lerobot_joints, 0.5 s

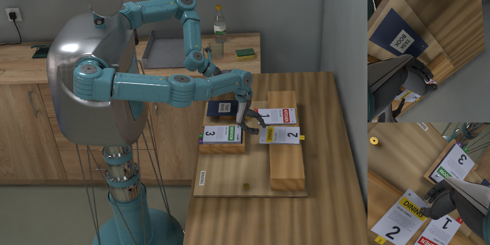R joints 80 -4 -99 45 78 -70 -123, 590 -21 941, 71 -5 -70, -70 5 -72, 25, tips 15 27 124, 22 67 125, 4 67 125. L joints 87 43 -119 119 10 -69 -72, 529 200 1026, 100 0 0, 0 0 100, 18, tips 16 -31 124, 21 -63 125, 5 -63 125. Torso joints 402. Base. Camera 599 -1634 2138, -15 80 -58, 99 11 -10
{"right_j1.pos": 79.8, "right_j2.pos": -4.1, "right_j3.pos": -98.6, "right_j4.pos": 44.6, "right_j5.pos": 78.1, "right_j6.pos": -69.9, "right_j7.pos": -123.2, "right_grip.pos": 26, "right_thumb_x.pos": 15.1, "right_thumb_y.pos": 27.1, "right_thumb_z.pos": 124.0, "right_index_x.pos": 21.5, "right_index_y.pos": 66.9, "right_index_z.pos": 125.0, "right_middle_x.pos": 3.8, "right_middle_y.pos": 66.8, "right_middle_z.pos": 125.2, "left_j1.pos": 87.4, "left_j2.pos": 42.7, "left_j3.pos": -119.1, "left_j4.pos": 119.5, "left_j5.pos": 9.7, "left_j6.pos": -69.5, "left_j7.pos": -72.2, "left_grip.pos": 18, "left_thumb_x.pos": 15.5, "left_thumb_y.pos": -30.5, "left_thumb_z.pos": 124.3, "left_index_x.pos": 21.0, "left_index_y.pos": -63.2, "left_index_z.pos": 125.2, "left_middle_x.pos": 4.6, "left_middle_y.pos": -62.9, "left_middle_z.pos": 125.5, "t1.pos": 401.8, "forward.pos": 0.0, "left.pos": 0.0, "turn_left.pos": 0.0}

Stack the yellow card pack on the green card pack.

{"right_j1.pos": 76.7, "right_j2.pos": -4.1, "right_j3.pos": -97.7, "right_j4.pos": 45.4, "right_j5.pos": 69.7, "right_j6.pos": -66.8, "right_j7.pos": -119.4, "right_grip.pos": 26, "right_thumb_x.pos": 15.2, "right_thumb_y.pos": 26.9, "right_thumb_z.pos": 124.1, "right_index_x.pos": 21.6, "right_index_y.pos": 67.0, "right_index_z.pos": 125.0, "right_middle_x.pos": 3.9, "right_middle_y.pos": 67.3, "right_middle_z.pos": 125.2, "left_j1.pos": 87.5, "left_j2.pos": 42.8, "left_j3.pos": -119.1, "left_j4.pos": 119.6, "left_j5.pos": 9.7, "left_j6.pos": -69.5, "left_j7.pos": -72.2, "left_grip.pos": 18, "left_thumb_x.pos": 16.0, "left_thumb_y.pos": -30.8, "left_thumb_z.pos": 123.6, "left_index_x.pos": 21.0, "left_index_y.pos": -63.2, "left_index_z.pos": 125.2, "left_middle_x.pos": 4.6, "left_middle_y.pos": -63.1, "left_middle_z.pos": 125.5, "t1.pos": 401.1, "forward.pos": 0.0, "left.pos": -0.2, "turn_left.pos": 0.0}
